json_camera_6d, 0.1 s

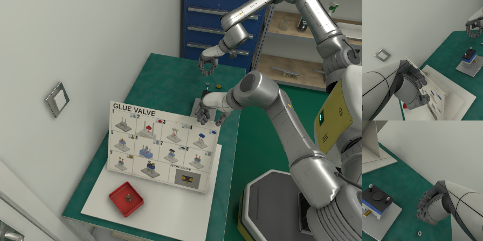R 127 -235 1242, -2 64 77, -98 -16 11, 5, tips 17 40 134, 26 60 136, 6 61 135, -11 45 62. L 105 -2 848, -2 65 76, 86 41 -32, 24, tips 15 -30 134, 25 -71 135, 6 -71 135, -11 -72 131. Base. Camera 963, 2 -64 -77
{"right": {"position": [0.127, -0.235, 1.242], "rotation": [-0.195, 0.748, -0.634, -0.981, -0.162, 0.112], "gripper": 0.005, "thumb": [0.017, 0.040, 0.134], "index": [0.026, 0.060, 0.136], "middle": [0.006, 0.061, 0.135], "ring": [-0.011, 0.045, 0.062]}, "left": {"position": [0.105, -0.002, 0.848], "rotation": [0.517, -0.644, 0.563, 0.855, 0.407, -0.320], "gripper": 0.024, "thumb": [0.015, -0.030, 0.134], "index": [0.025, -0.071, 0.135], "middle": [0.006, -0.071, 0.135], "ring": [-0.011, -0.072, 0.131]}, "base": [0.000, 0.000, 0.000]}

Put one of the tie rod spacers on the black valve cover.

{"right": {"position": [0.122, -0.212, 1.195], "rotation": [-0.113, 0.759, -0.642, -0.993, -0.099, 0.058], "gripper": 0.000, "thumb": [0.017, 0.051, 0.131], "index": [0.024, 0.053, 0.133], "middle": [0.006, 0.057, 0.133], "ring": [-0.011, 0.046, 0.061]}, "left": {"position": [0.104, -0.002, 0.848], "rotation": [0.517, -0.645, 0.562, 0.855, 0.408, -0.319], "gripper": 0.024, "thumb": [0.016, -0.030, 0.134], "index": [0.025, -0.071, 0.135], "middle": [0.006, -0.071, 0.135], "ring": [-0.011, -0.072, 0.131]}, "base": [0.000, 0.000, 0.000]}
